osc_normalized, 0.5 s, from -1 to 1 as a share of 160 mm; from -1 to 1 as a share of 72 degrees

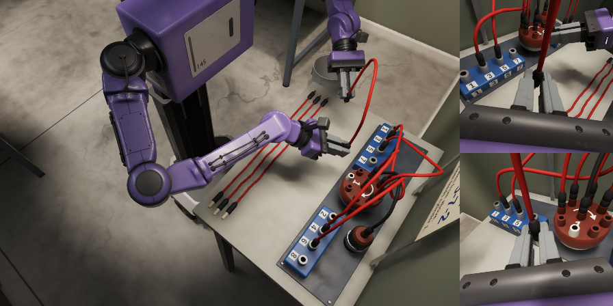R 551 50 143, 70 57 -43, 63 -78 0, 14. L 462 198 170, 62 -65 -43, -72 -69 0, 14. Base. Camera 645 -455 867, -37 34 -86, 73 69 -4

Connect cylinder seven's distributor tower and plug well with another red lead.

[0.328, 0.287, -0.118, -0.002, -0.003, -0.038, 1.00, 0.074, -0.051, 0.011, 0.001, 0.000, 0.027, 1.00, 0.000, 0.000, 0.000]
